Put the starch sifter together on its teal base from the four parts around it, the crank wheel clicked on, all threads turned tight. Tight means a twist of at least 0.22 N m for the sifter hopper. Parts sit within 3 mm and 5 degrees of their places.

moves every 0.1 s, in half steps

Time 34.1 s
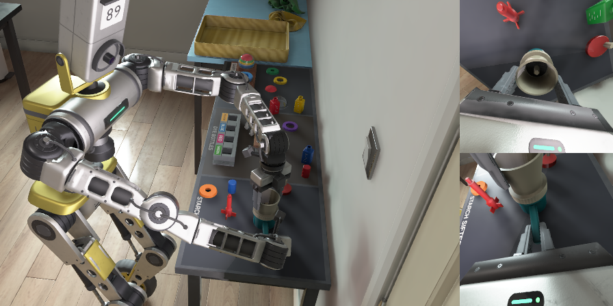C538 R534752472503561579600500496015e464697442 L535736491500600501578499563072e509679558

L502500501500440500500
L502500501500426500500
L502500501500420500500
L500502503500418500500
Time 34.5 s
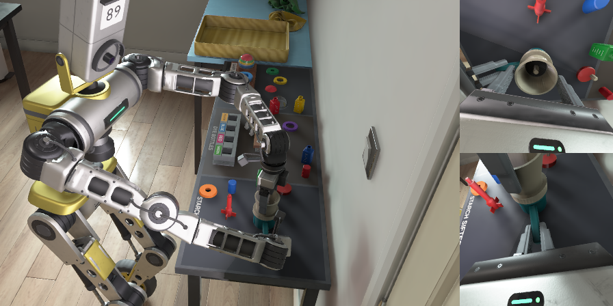C538 R534752472503561579600500496015e464697442 L535736491500600501533499594084e509680558

L500502503500418500500
L500500503500422500500
L500500503498434499500
L500500500498450499500
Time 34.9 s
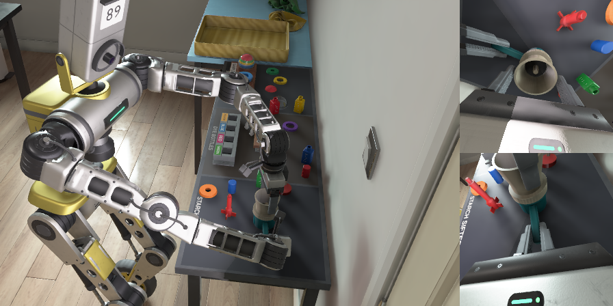C538 R534752472503561579600500496015e464697442 L535736492500600500480500598084e509680559

L500500500500474500500
L500500500500492500500
L500500500
L500500500500500500460
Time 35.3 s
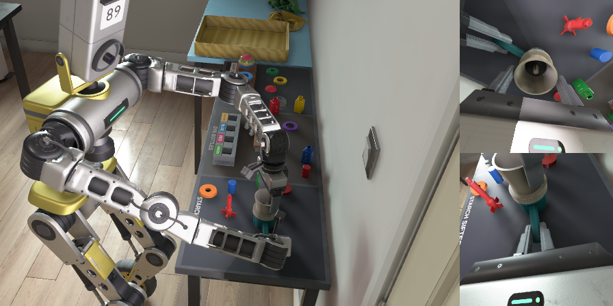C538 R534752472503561579600500496015e464697442 L535736492500600500473500596081e509681559

L500500500500500500460
L500500500502500501460
L502500501500500500490
L502500501500500500490
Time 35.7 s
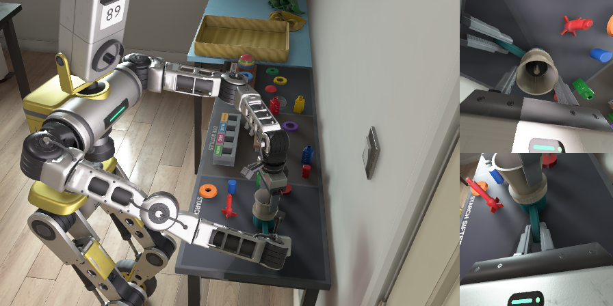C538 R534752472503561579600500496015e464697442 L535736492500600500473500596071e509681559

L502500501500500500490
hold
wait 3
L500500500500524500506
L500500500500550500500
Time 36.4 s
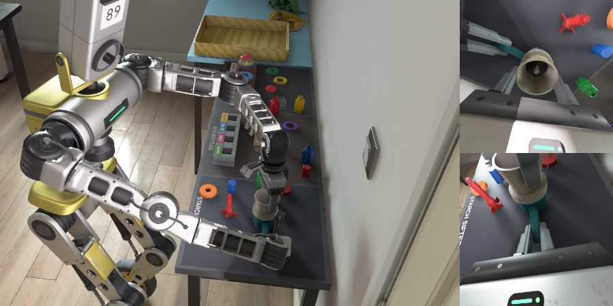C538 R534752472503561579600501496015e464697442 L535736492500600500485500599071e509681559

L500500500500574500500
L498500499500588500500
L498500499500580500506
L498500499502564501506
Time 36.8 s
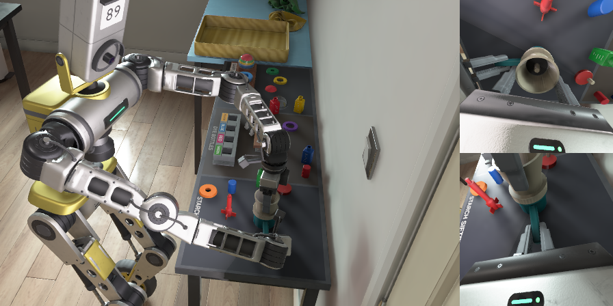C538 R534751473504561579600499496015e464697442 L537736491501600500536500593073e509680558

L490500500502544501506
hold
L489502504502510504500
L491502505502510504506
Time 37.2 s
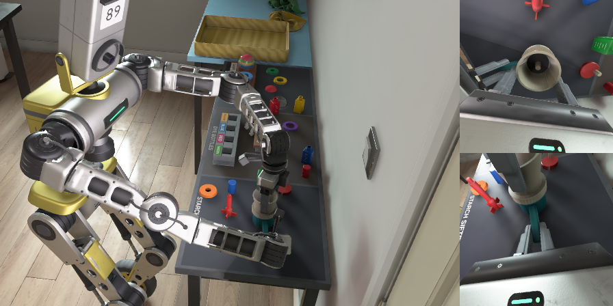C538 R534751473503561579600498498015e464697442 L537736491502600500546500589071e509680558

hold
R499504492499504504525 L489502504502508504523
hold
hold
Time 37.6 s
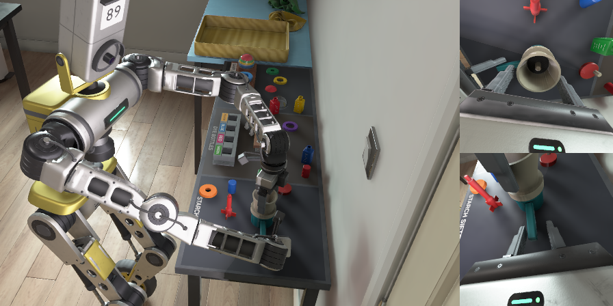C538 R534752472503562579600500496040e464698441 L535736491500600500548500588095e509680558

hold
R498496499 L500498500
R499488489 L500484500
R501480477500502500500 L502470501500500500474
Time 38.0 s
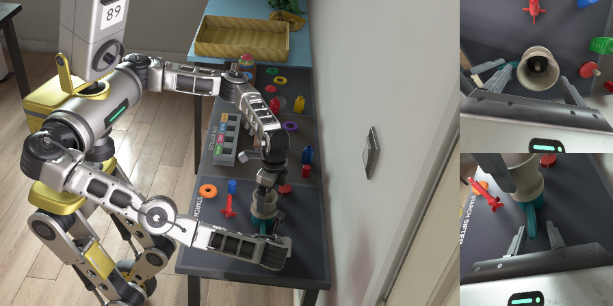C538 R534750470503562579600500496040e463698440 L535734491500600500549500587094e509679558

R503466471497506500500 L502460507500492500500
R501456467497510500500 L504456511500484500500
R500450472494516501500 L504458514500474500500
R501448483492526501500 L506470518500458503500
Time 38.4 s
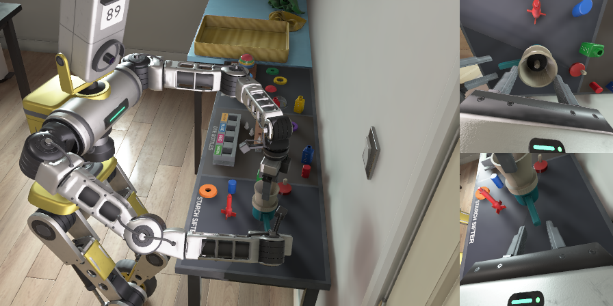C538 R534740464511565575599500485040e457703429 L536725494500600500535500594072e510675560

R501446493490532502500 L508484525500446503500
R493450505489538504500 L509494530500432503500
R485456519486544504500 L511502534499422504500
R472470534485548506500 L512508539501418506500
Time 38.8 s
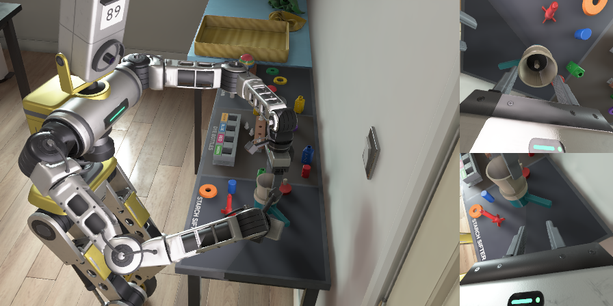C538 R532731466531572562590500456040e448708418 L538724501497600499482500598072e510675565

R462482546487548507500 L511508540499416504500
R453492555490546510500 L512508539497416503500
R448498558490546510500 L514508540496416505500
R446500557490548512500 L515510538496416505500
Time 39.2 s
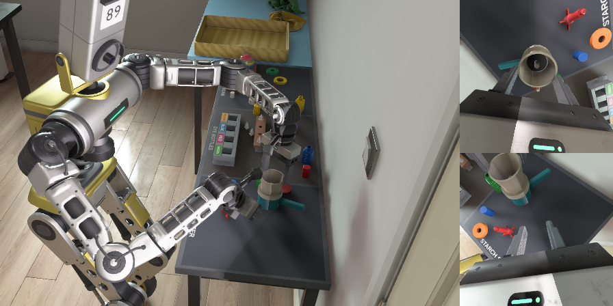C538 R522729477544580541569499428040e442712415 L541727510495600495427500568072e509677574

R446500557491548514500e512518533 L514510540497414503500
R446500557491548514500 L515508538496414502500
R444500555491550514500 L515508538496416502500
R447498552494548513500e536496548 L515510538496416502500
